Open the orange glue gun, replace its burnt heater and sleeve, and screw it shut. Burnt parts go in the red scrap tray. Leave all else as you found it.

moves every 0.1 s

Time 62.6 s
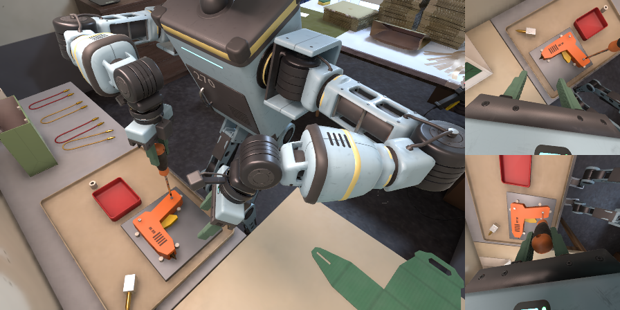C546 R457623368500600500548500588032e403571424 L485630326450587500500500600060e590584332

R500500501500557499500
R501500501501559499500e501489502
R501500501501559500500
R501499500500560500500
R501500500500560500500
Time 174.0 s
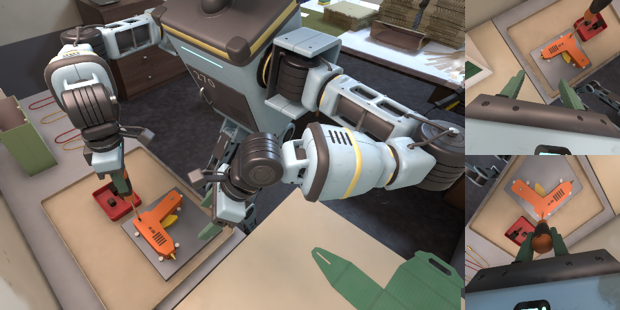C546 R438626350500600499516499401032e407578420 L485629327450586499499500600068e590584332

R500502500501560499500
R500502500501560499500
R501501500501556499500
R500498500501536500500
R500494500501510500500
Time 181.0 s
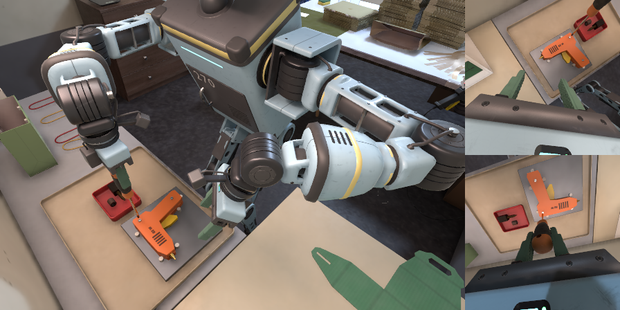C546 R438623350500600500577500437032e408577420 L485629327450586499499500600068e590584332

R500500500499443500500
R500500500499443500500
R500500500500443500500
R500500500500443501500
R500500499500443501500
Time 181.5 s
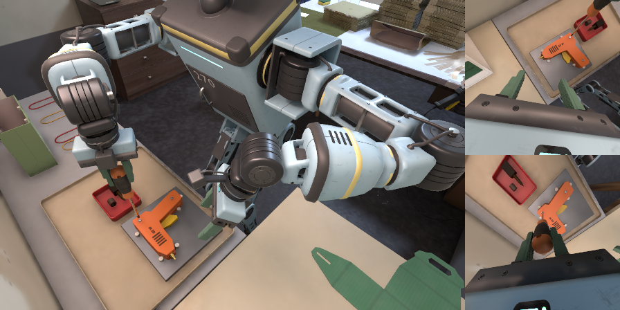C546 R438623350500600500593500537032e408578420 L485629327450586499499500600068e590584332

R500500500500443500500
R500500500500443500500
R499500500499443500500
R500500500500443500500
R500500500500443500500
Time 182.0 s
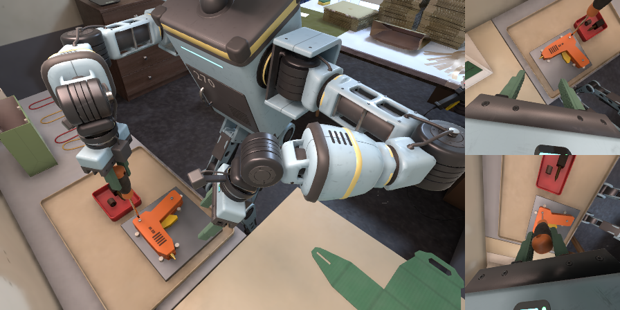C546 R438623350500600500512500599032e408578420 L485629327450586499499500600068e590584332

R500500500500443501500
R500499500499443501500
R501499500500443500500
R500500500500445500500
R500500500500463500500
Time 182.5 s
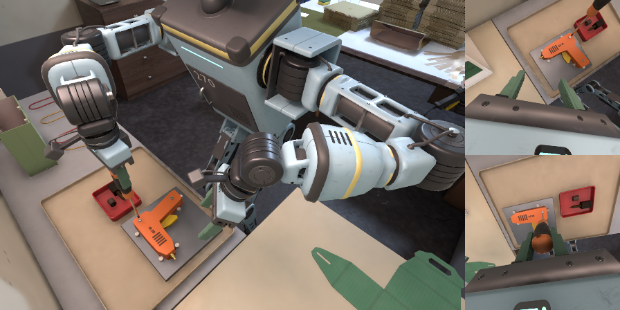C546 R438623350500600500422500562032e408578420 L485629327450586499499500600068e590584332

R500500500500485500500
R500500500500497500500
hold
hold
R500502499
R500506499
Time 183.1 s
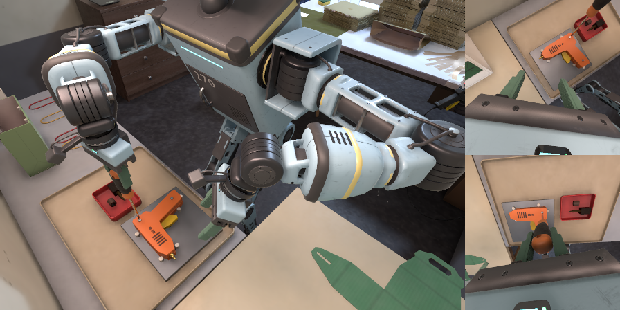C546 R438623349500600500418500557032e408578420 L485629327450586499499500600068e590584332

R501508500
R501507500500501500500
R500504500500520500500
R500503500500544500500
R499502500500556499500
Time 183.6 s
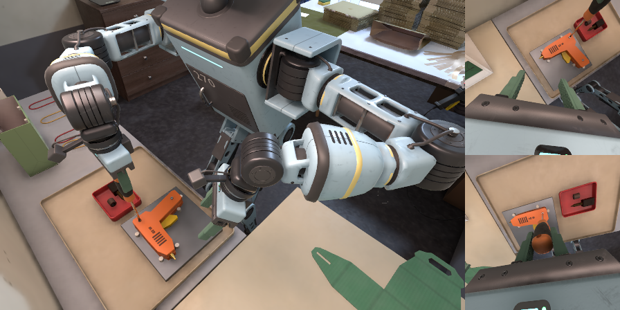C546 R438626349500600500439500580032e408580420 L485629327450586499499500600068e590584332

R499502500500558499500
R499502500500558500500
R500502500501558500500
R499502500501558500500
R499502500500557500500
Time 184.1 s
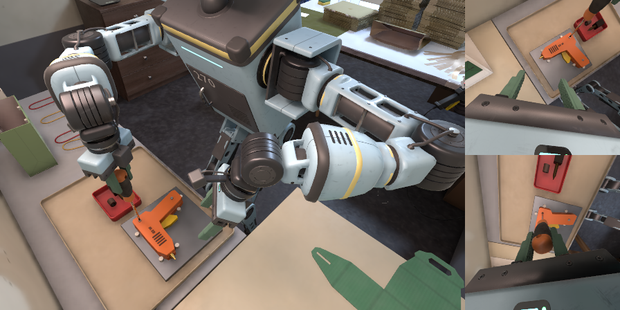C546 R438626349500600500540500591032e408580420 L485629327450586499499500600068e590584332

R499502501500558500500
R499502500500558500500
R500502500501557500500
R500502500501558500500
R500502501500558500500
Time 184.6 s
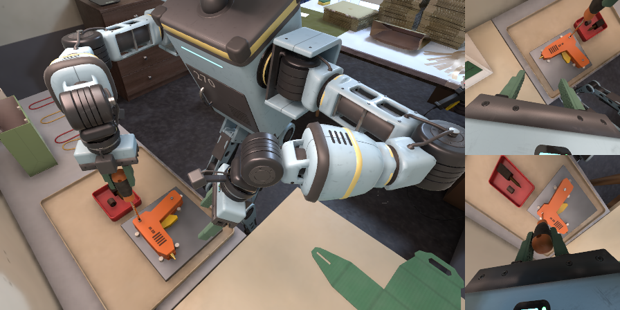C546 R438626349500600500600500509032e408579420 L485629327450586499499500600068e590584332

R500502501500557500500
R500502501501557499500
R500502500501557499500
R500502500501558500500
R501502500501558500500
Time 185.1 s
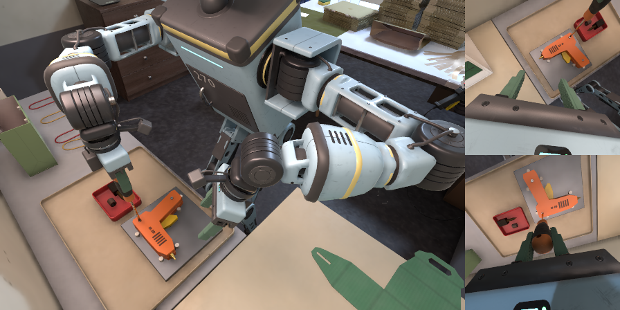C546 R438626350500600500556500417032e408579420 L485629327450586499499500600068e590584332

R500502501501557500500
R500502501501558499500
R500502500501558499500
R501502500501557499500
R501502500501556500500
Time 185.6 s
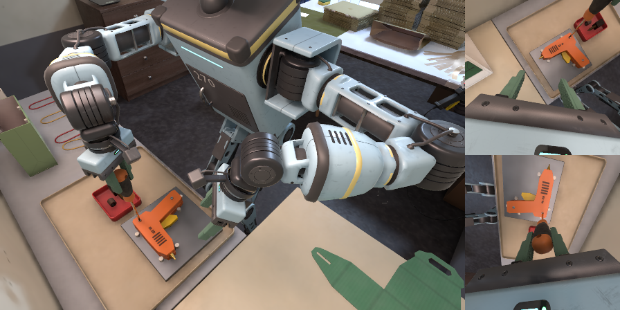C546 R438626350500600500455500411032e408579420 L485629327450586499499500600068e590584332

R501499500501539500500
R500495500500515499500
R500493501500484499500
R500495501500459500500
R500497500500446501500
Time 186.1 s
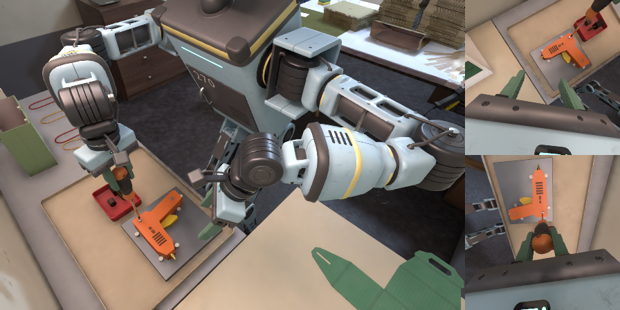C546 R438624350500600500451500413032e408578420 L485629327450586499499500600068e590584332

R500498500500444501500
R499498500499443500500
R499498500499444500500
R499498500500444500500
R500499500500443501500
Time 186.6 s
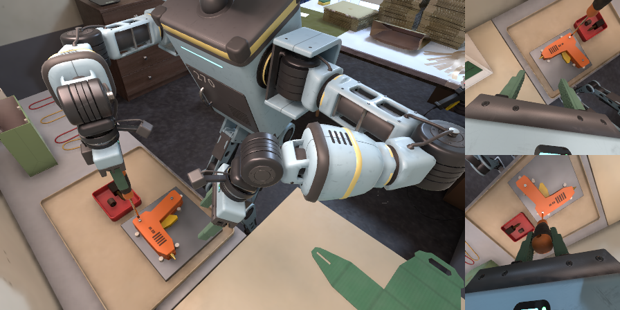C546 R438623350500600500552500414032e408578420 L485629327450586499499500600068e590584332

R500500500499443501500
R499500500499443500500
R499500500500443500500
R500500499500443500500
R500500499500443501500
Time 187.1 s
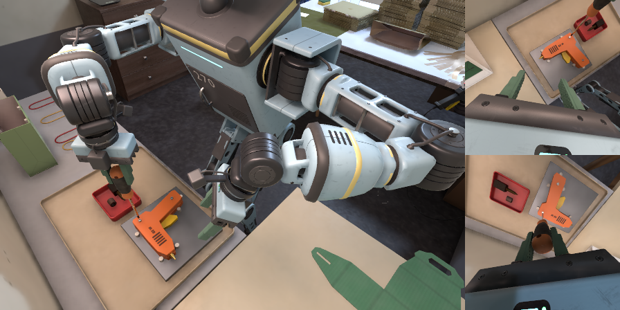C546 R438623350500600500600500504032e408578420 L485629327450586499499500600068e590584332

R500500500500443501500
R500500500500443500500
R500500500500443500500
R500500499499444500500
R501500499499443500500
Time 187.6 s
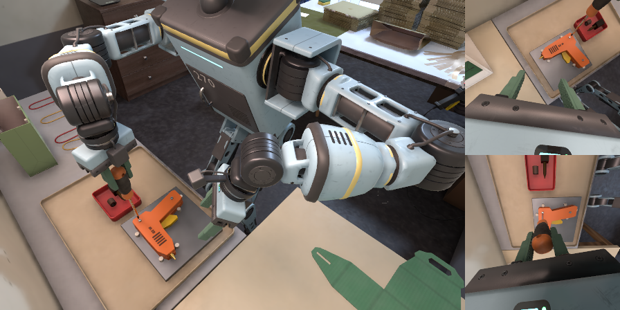C546 R438623349500600500545500589032e408578420 L485629327450586499499500600068e590584332

R501499500500443500500
R500499500500442501500
R500500500500443501500
R501500500500442500500
R501500500500443500500
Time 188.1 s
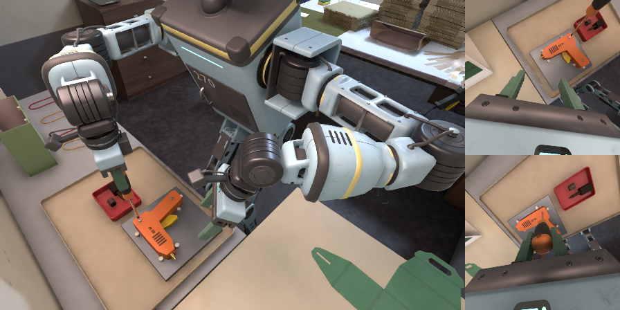C546 R438623349500600500444500583032e408578420 L485629327450586499499500600068e590584332

R500500500500460500500
R500500500500483500500
hold
hold
R501503500
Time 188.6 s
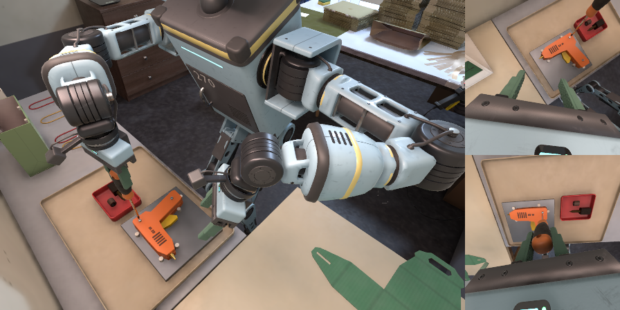C546 R438623349500600500418500557032e409578420 L485629327450586499499500600068e590584332

R501506501
R500508501
R499507500500504500500
R499504500500524500500
R500503500500545500500
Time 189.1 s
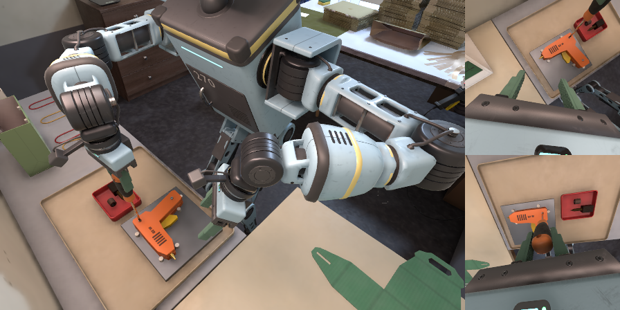C546 R438626349500600500427500568032e408580420 L485629327450586499499500600068e590584332

R500502500500555500500
R499502500500557499500
R499502500500558499500
R499502500501557499500
R499502500501557500500
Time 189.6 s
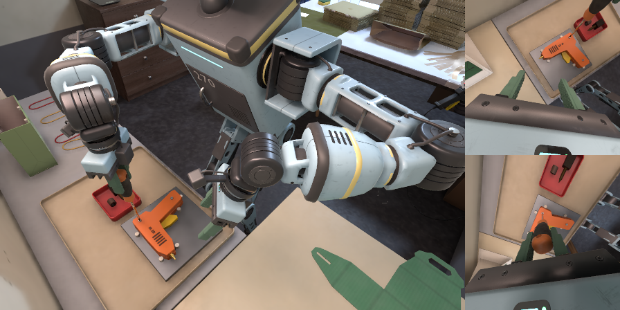C546 R438626349500600500522500597032e408580420 L485629327450586499499500600068e590584332

R500502501501557500500
R500502501501558500500
R499502501501558500500
R499502501501557499500
R500502502501558500500
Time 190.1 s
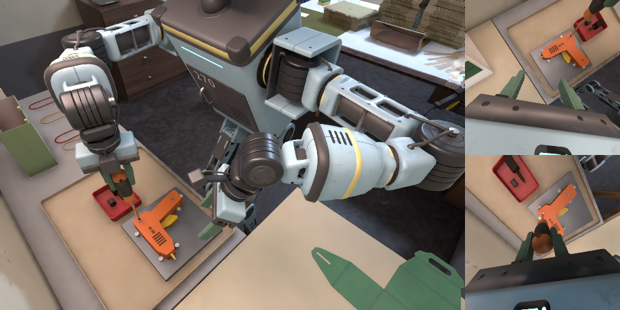C546 R438626349500600500596500527032e407580420 L485629327450586499499500600068e590584332

R500502502501557500500
R500502501501557500500
R500502501501558499500
R501502501501558499500e501505499
R501502501501558499500
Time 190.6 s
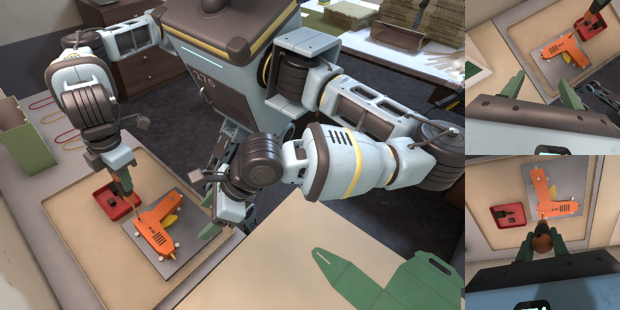C546 R438626350500600499571499429032e407580421 L485629327450586499499500600068e590584332

R501502500501557499500
R501502500501558499500
R501502500501557499500
R501502500501558499500
R500502500501558499500
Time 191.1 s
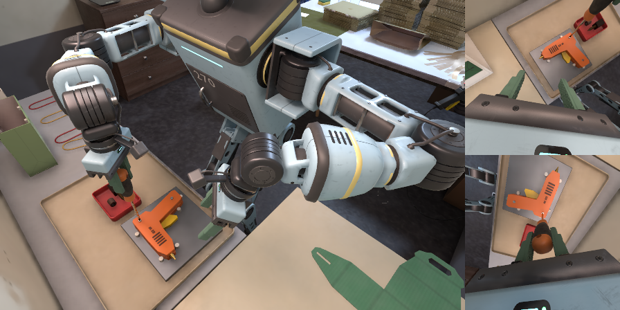C546 R439626350499600499472499404032e408581420 L485629327450586499499500600068e590583332

R500502500501555499500
R500498500501535499500
R501494500501511499500
R501493501500482500500
R500495501500458500500
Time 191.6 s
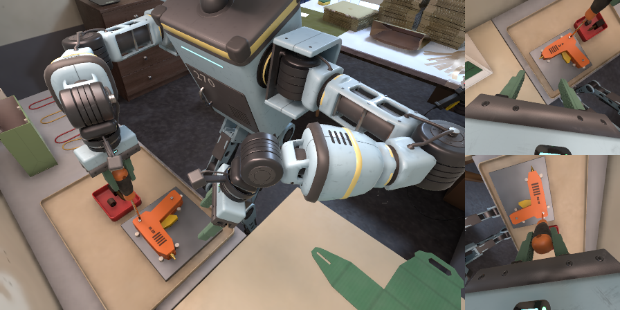C546 R439624350500600500437500423032e408580420 L485629327450586499499500600068e590583332

R499498501500447500500
R499498500499444500500
R499498500499445501500
R500498500499444501500
R500499500500444500500
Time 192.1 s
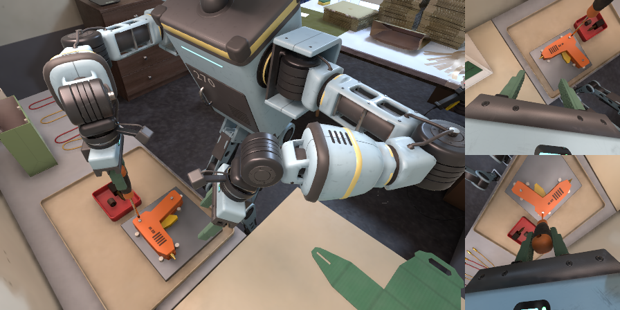C546 R438623350500600500532500405032e408579420 L485629327450586499499500600068e590583332

R499499500500444500500
R499500500500444500500
R500500500499444500500
R500500500499445500500
R499500499500445501500
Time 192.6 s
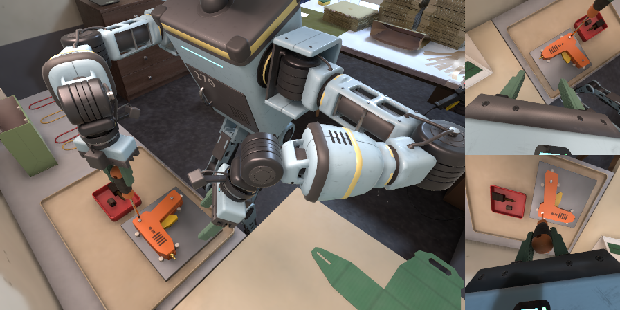C546 R438623350500600500598500481032e408579420 L485629327450586499499500600068e590583332

R499500499500444501500
R500499499500444500500
R500499500499444500500
R500500500499447500500
R500500500500465500500
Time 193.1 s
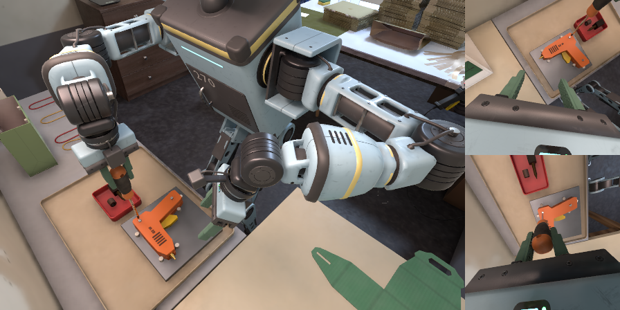C546 R438623350500600499566500575032e408579420 L485629327450586499499500600068e590583332

R500500500501487500500
hold
hold
R501503499
R501507499
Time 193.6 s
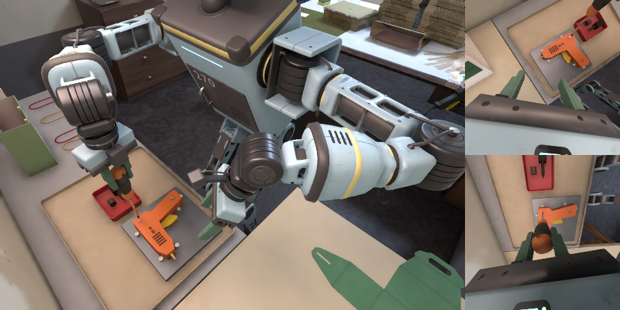C546 R438624349500600500557500582032e408579420 L485629327450586499499500600068e590583332

R500508500
R500507500500503500500
R500504500500522500500
R500503501500542500500
R500502501500551500500
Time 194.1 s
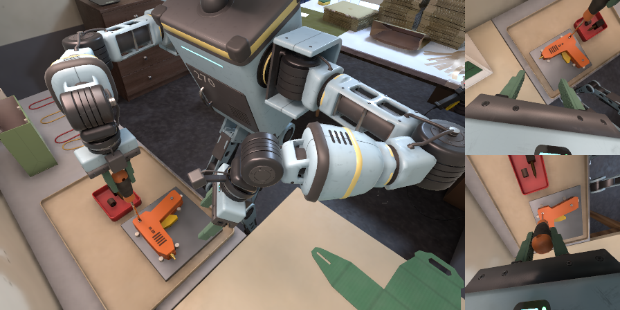C546 R438626349500600500580500560032e408580420 L485629327450586499499500600068e590583332

R499502501501554499500
R499502500501553499500
R500502501501554500500
R501502501501554500500
R500502501501554500500
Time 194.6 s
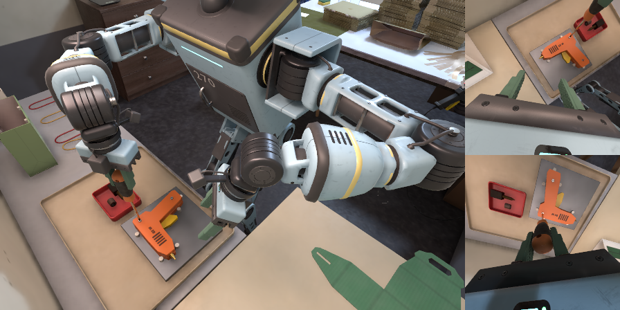C546 R438626350500600500594500466032e408580420 L485629327450586499499500600068e590583332

R500502501501554499500
R500502501501555499500
R500502501501554499500
R501502500501551499500
R501502500501533500500e501505500
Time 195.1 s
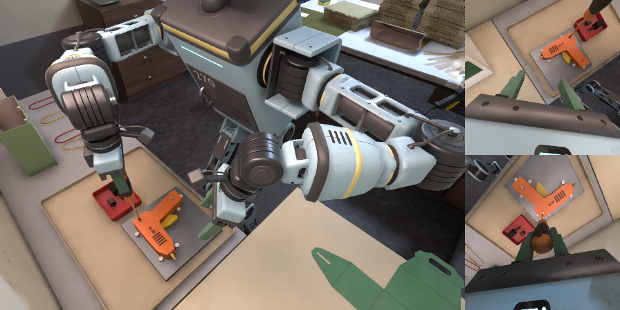C546 R438626350500600499526499403032e408581420 L485629327450586499499500600068e590583332

R500502500501513500500
hold
hold
R500502501500521499500
R500502501501536499500
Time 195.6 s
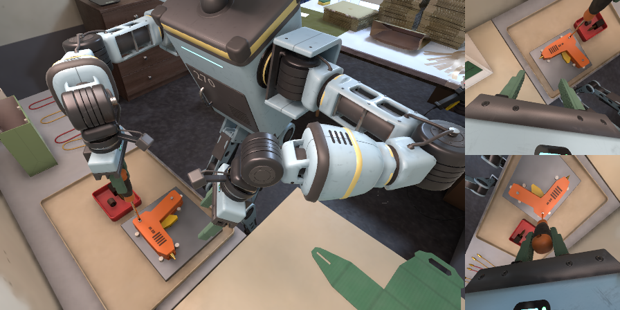C546 R438626350500600499505499400032e408582420 L485629327450586499499500600068e590584332

R500502500501528499500
hold
hold
hold
R500502500501496500500
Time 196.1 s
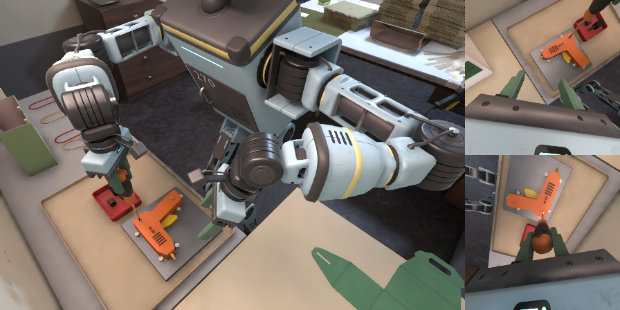C546 R438626350500600499483499401032e408582420 L485629327450586499499500600068e590584332

R500502500501490500500
R500502501500492500500
R500501501
R500492500
R500483500500498499500
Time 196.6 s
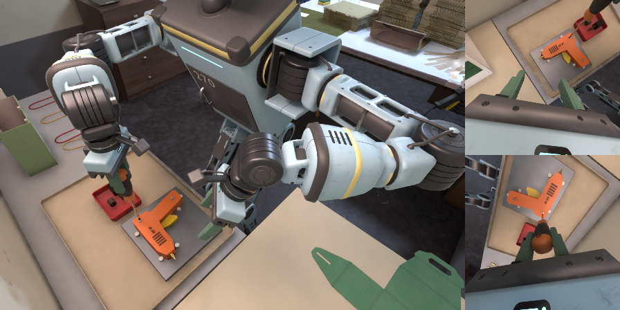C546 R438625350500600500492500400032e408581420 L485629327450586499499500600068e590584332

R498479503498492499500
R495482506494485497500
R490491509489473494500
R487500513485462493500 L496499502500501500488
R485505515482459494500 L479496513501508500500
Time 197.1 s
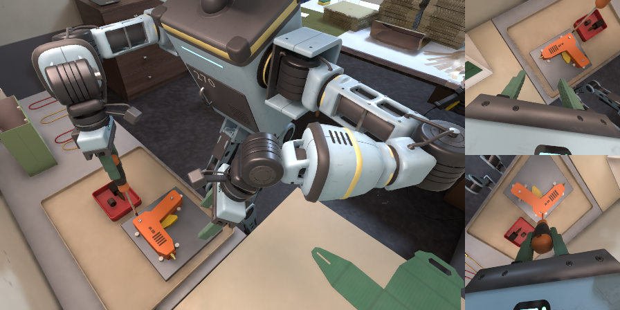C546 R435619353510599486531484406032e396582429 L485629327449586500499500600058e590584332

R485504515480459496500 L461492525501515500500
R485504515478459498500 L452490530501518500500
R485503515476459499500 L450489531501518501500e445491478
R486503516473460502500 L451489531501518502500
R485502516471462504500 L452489531501517502500
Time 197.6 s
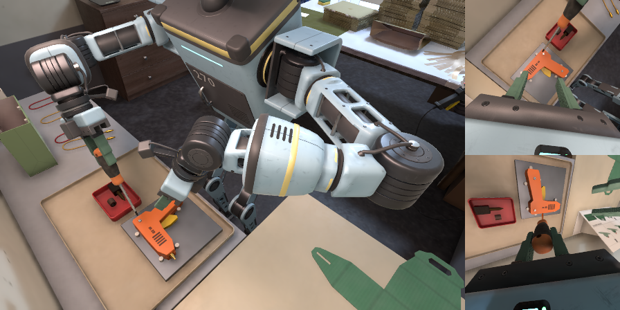C546 R427620362533586462582454467032e381595451 L461623342451586517530499595056e564580320

R485504516470464506500 L452490531502517502500
R485502515469467507500 L453489530502517503500
R485502515468470509500 L454489529502517504500e447496499
R486501515468472510500 L456490528501516504500
R486501515467474511500 L457490527501516505500
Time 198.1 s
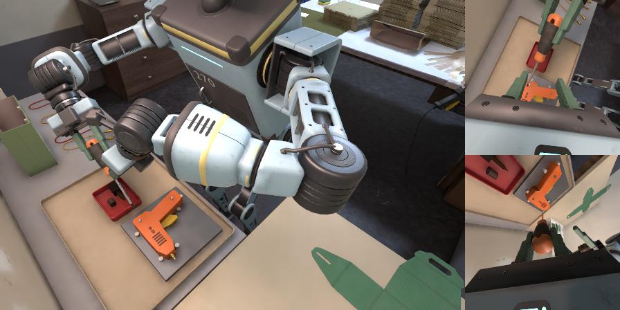C546 R419622370552565444585470544032e376610473 L435618359455582534559498581056e534579318

R487500514467476511500e509536527 L457490527502516505500
R490501511475482509500e513535515 L469493520502511503500
R495501505488492504500 L487497509501505501500
R500499500497498501500 L498498501
hold
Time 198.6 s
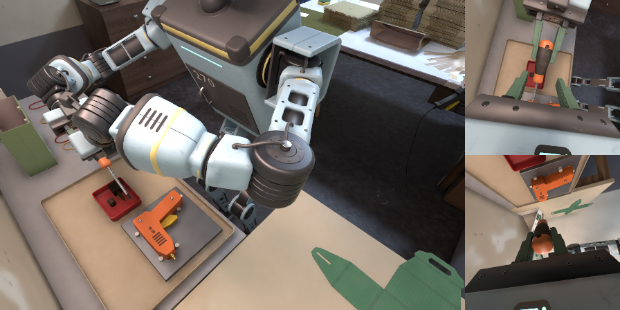C546 R414622375560550438572500570032e380622481 L422615367458580544572500570056e519581321

hold
hold
L492510505500501500500
L486519509
L485523511500501500500
